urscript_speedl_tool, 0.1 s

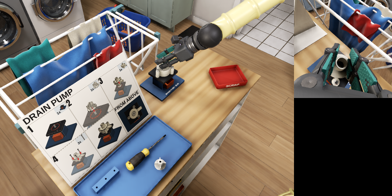R 67 665 745, -72 68 17, 23 -1 97, 27. Camera 817, 0 78 63, 100 0 0

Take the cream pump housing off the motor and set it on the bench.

speedl(in_tool([0.022, 0.000, -0.020, 0.00, 0.00, 0.00]), a=5)
rq_move(254)
